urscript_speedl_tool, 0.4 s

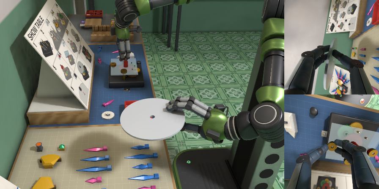R -73 546 1113, 1 100 -1, 36 -1 -93, 14, tips 0 -16 144, 12 15 146, -12 14 146. L 89 448 603, -91 -17 37, -16 98 7, 0, tips 0 8 143, 12 -8 146, -12 -7 146. Base. Camera 625, 1 56 83, 100 -2 0

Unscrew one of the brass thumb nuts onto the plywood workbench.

speedl(in_tool([-0.003, -0.001, -0.001, -0.01, 0.00, -1.95]), a=5) # right
rq_move(255) # right
set_thumb([0.000, 0.000, 0.000]) # right
set_index([0.000, 0.000, 0.000]) # right
set_middle([0.000, 0.000, 0.000]) # right
speedl(in_tool([0.000, 0.000, 0.000, 0.00, 0.00, 0.00]), a=5) # left
rq_move(255) # left
set_thumb([0.000, 0.003, 0.003]) # left
set_index([0.000, 0.000, 0.000]) # left
set_middle([0.000, 0.000, -0.002]) # left
set_base([0.000, 0.000, 0.000])
